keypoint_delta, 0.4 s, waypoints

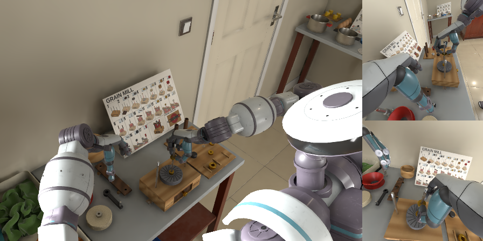R 81 1042 984, -28 94 -20, -56 1 83, 9, tips 24 36 134, 27 76 136, 9 55 84. L -129 989 877, 30 95 -8, -28 0 -96, 113, tips 21 9 153, 30 -124 154, 5 -125 155. Base. Camera 1992, 7 65 76, 99 -11 0

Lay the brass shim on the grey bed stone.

R500559499496502509506502494t501503498i501496498m500500500 L500500500t500500500i500500500m500499500 B499500500
